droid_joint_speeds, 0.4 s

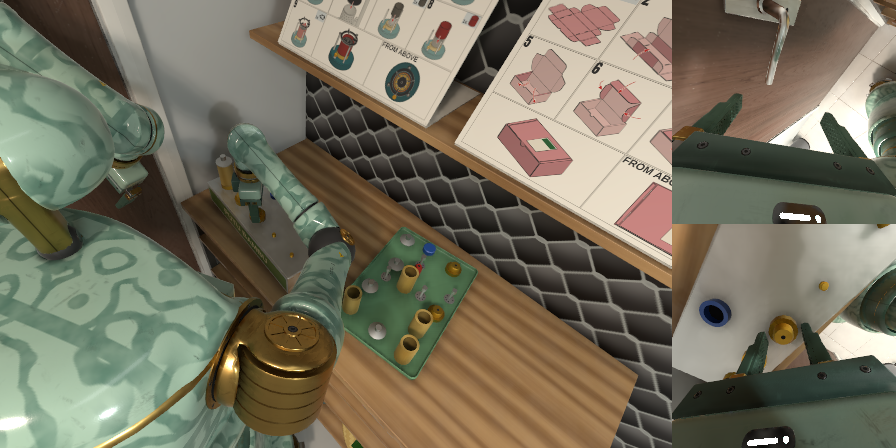R joints 68 -1 -59 82 111 -147 -167, 484 27 106, 0 0 -100, -93 -37 0, 47. L joints 158 20 -132 138 155 -108 103, 310 251 283, 2 67 -74, -25 -72 -65, 110. Torso joints 292. Base. Camera -32 -308 772, 63 15 -76, 32 -94 8

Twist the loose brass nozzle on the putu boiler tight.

[0.00, 0.01, 0.00, 0.01, 0.01, 0.00, -0.02, 0.94, 0.00, 0.00, 0.00, 0.00, 0.00, 0.00, 0.00, 0.00, 0.000, 0.000, 0.000, 0.000]
